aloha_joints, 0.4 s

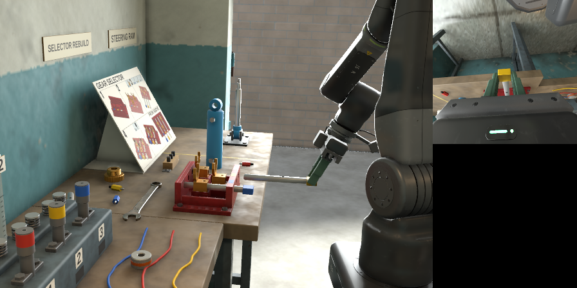R joints 69 13 120 36 41 -90, 198 -263 77, 43 -4 -90, 9 100 0, 26. Torso joints 398. Base. Camera 389 910 477, 4 -96 -27, -100 -5 3
[1.198, 0.228, 2.092, 0.630, 0.716, -1.565, 0.23, 0.398, 0.000, 0.000, 0.000]

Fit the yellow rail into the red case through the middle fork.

[1.189, 0.285, 2.092, 0.681, 0.663, -1.611, 0.00, 0.398, 0.000, 0.000, 0.000]
